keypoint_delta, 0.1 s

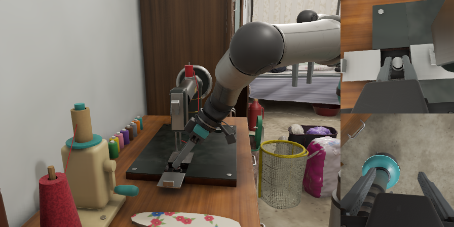R 496 195 1080, 0 100 0, 84 0 54, 80. L 5 356 761, -57 82 10, 20 1 98, 20. Camera 396, -1 27 96, 100 4 0

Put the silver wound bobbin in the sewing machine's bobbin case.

R500500500 L500503500499500496501500504
